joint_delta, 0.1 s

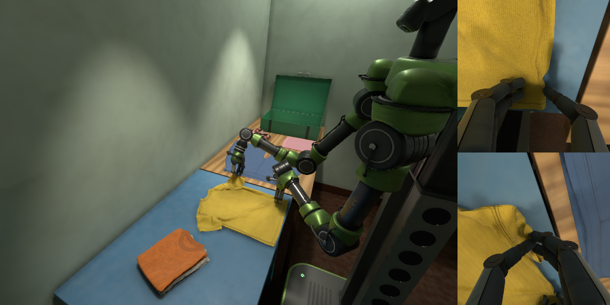R joints -3 25 87 34 -96 118, 623 -146 77, -1 -7 -100, -30 -95 7, 0, tips 0 -6 144, 12 3 147, -12 3 146. L joints -43 1 108 29 -80 135, 362 -111 18, 0 -1 -100, -1 -100 1, 28, tips 0 23 145, 12 -22 146, -12 -22 147. Torso joints 579. Base. Camera 246 808 742, 37 -81 -46, -90 -43 2

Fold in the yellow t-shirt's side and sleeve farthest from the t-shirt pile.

R500501499500500500500t500526484i500478488m500479488 L500499496501504498496t500497500i500502501m500503500
